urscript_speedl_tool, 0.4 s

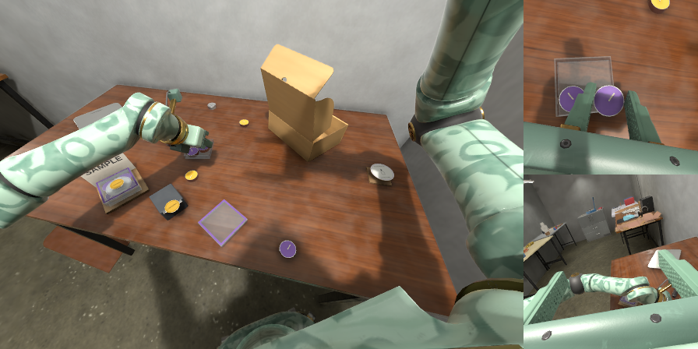R -37 -15 235, -98 7 17, 17 10 98, 110. L -184 365 409, 17 80 58, 96 0 -28, 36. Base. Camera 425, 0 79 61, 100 0 0

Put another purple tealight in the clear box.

speedl(in_tool([0.000, 0.000, 0.000, 0.00, 0.00, 0.00]), a=5) # right
rq_move(0) # right
speedl(in_tool([0.005, -0.032, 0.055, 0.00, 0.00, 0.00]), a=5) # left
rq_move(176) # left
set_base([0.000, 0.000, 0.000])
